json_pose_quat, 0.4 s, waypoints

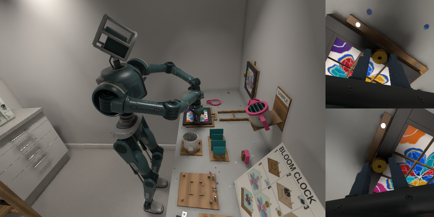R 456 83 45, 0 1 -100, -60 80 1, 33. L 456 273 45, 0 0 -100, 93 38 0, 33. Base. Camera 496 -853 751, -24 82 -52, 97 18 -16
{"right": {"position": [0.456, 0.083, 0.045], "rotation": [0.001, -0.317, 0.948, 0.004], "gripper": 0.033}, "left": {"position": [0.456, 0.273, 0.045], "rotation": [0.001, 0.557, 0.830, -0.001], "gripper": 0.033}, "base": [0.000, 0.000, 0.000]}

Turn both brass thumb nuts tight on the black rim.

{"right": {"position": [0.456, 0.084, 0.045], "rotation": [0.002, -0.318, 0.948, 0.005], "gripper": 0.021}, "left": {"position": [0.455, 0.273, 0.045], "rotation": [0.001, 0.553, 0.833, -0.001], "gripper": 0.021}}
